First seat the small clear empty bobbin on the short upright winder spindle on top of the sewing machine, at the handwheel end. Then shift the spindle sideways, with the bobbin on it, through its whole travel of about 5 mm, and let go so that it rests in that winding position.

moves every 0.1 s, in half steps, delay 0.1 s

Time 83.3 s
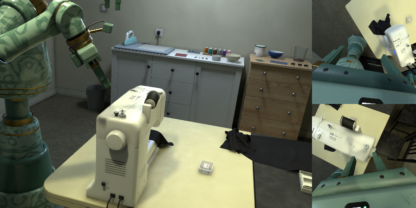C520 R467567465547587517534500406050e379553452 L454520601500600500550500413110e397474644

hold
hold
hold
hold
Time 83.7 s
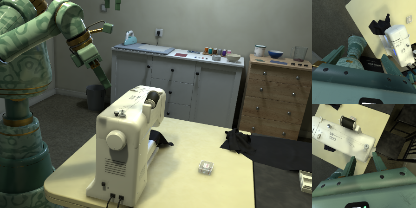C520 R467567465547587517534500406050e379553452 L454520601500600500550500413110e397474644

hold
hold
hold
hold
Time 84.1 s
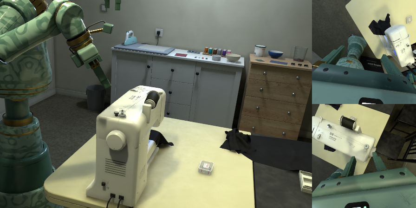C520 R467567465547587517534500406050e379553452 L454520601500600500550500413110e397474644

done
